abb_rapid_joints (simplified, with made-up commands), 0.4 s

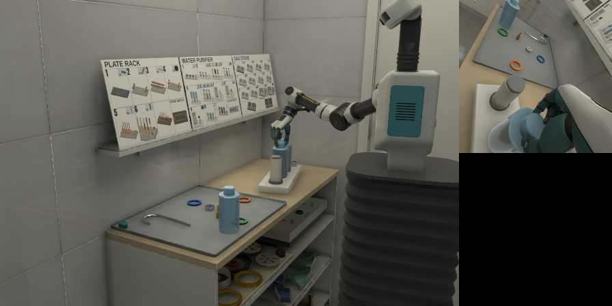R joints 50 43 52 65 -100 -73, 513 -503 200, 0 0 -100, 54 84 0, 22, tips 16 21 124, 15 72 125, 7 44 74, -10 40 66, -21 39 59. Torso joints 425. Base. Camera 15 1504 654, 34 -91 -24, -94 -35 0
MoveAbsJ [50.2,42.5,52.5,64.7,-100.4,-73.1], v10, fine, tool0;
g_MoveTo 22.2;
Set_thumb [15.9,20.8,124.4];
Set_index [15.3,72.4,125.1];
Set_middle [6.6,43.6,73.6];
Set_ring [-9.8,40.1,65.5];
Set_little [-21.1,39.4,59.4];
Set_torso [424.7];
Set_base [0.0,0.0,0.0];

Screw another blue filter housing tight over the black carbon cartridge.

MoveAbsJ [48.0,43.3,55.7,65.6,-98.7,-69.4], v40, fine, tool0;
g_MoveTo 5.4;
Set_thumb [16.9,40.3,119.4];
Set_index [17.5,56.0,121.1];
Set_middle [6.6,43.7,69.4];
Set_ring [-9.8,40.0,60.2];
Set_little [-20.2,39.4,55.3];
Set_base [0.1,0.0,0.0];
